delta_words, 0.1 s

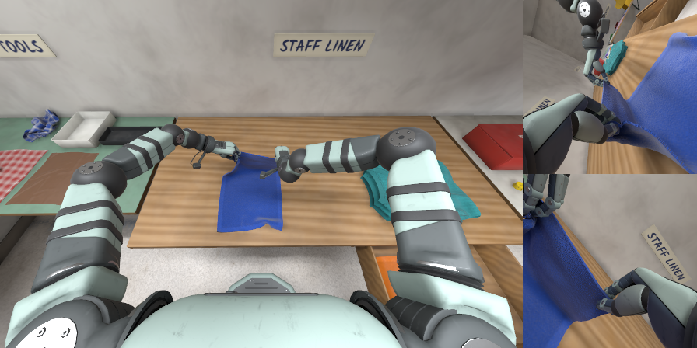R 70 582 478, -2 93 37, -3 -37 93, 0, tips 13 32 106, 18 44 106, 8 44 107, -10 38 102. L -115 583 480, 23 95 20, -97 25 -5, 0, tips 11 -40 102, 18 -46 106, 2 -49 106, -11 -44 103. Base. Head 0 55. Camera 1518, 0 82 57, 100 0 0

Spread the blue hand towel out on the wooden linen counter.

R right 3 down 9 near 12 tipaway 3t504535482i497480490m496488493r500500500 L left 2 down 9 near 11 tipaway 3 ccw 1 tipleft 1t505479489i498518492m501511494r501507497 B500500500 E500499
